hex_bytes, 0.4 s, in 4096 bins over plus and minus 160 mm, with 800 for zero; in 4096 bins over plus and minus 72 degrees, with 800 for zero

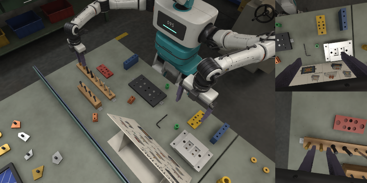R -357 900 867, 0 100 -1, 68 0 -74, 34. L 239 723 419, 0 100 0, 67 0 -74, 128. Base. Camera 983, 1 82 58, 100 -1 0

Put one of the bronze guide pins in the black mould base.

8037FC8B8800800800FF1800800800800800800000800800800
